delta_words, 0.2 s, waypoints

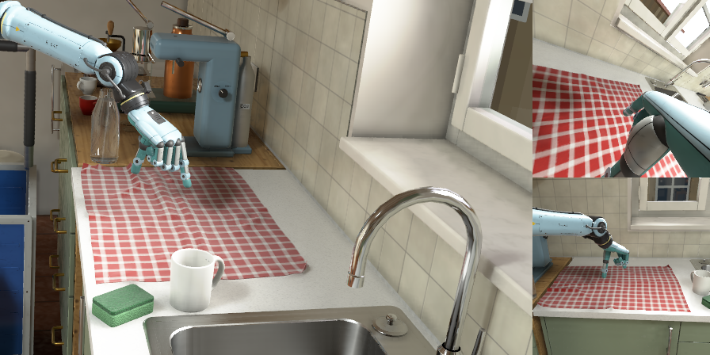R -176 606 1623, 0 100 0, 92 0 -38, 83, tips 18 -13 147, 18 123 148, 8 52 88, -12 48 79, -25 47 71. Camera 711, 4 34 94, 99 -11 0

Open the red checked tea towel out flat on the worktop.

R right 31 down 27 near 106 cw 5 close 1t500500500i500500499m500499500l500500500
